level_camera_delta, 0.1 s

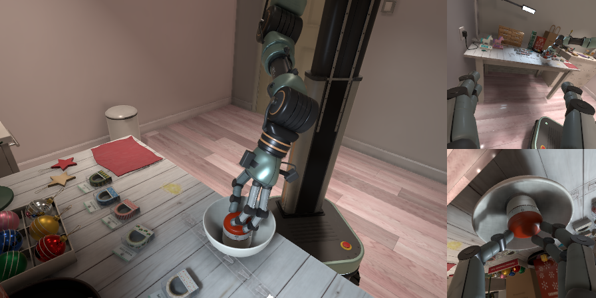R 43 389 404, -39 89 -23, 27 -13 -95, 34, tips 0 -21 143, 12 37 146, -12 23 146. L 888 203 509, -86 24 -45, -51 -23 83, 126, tips 0 75 145, 12 -74 147, -12 -74 147. Camera 466, 2 50 86, 100 -4 0

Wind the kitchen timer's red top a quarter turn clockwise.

R500506498503501500481t500511497i500478497m500490497 L498500497500500500500
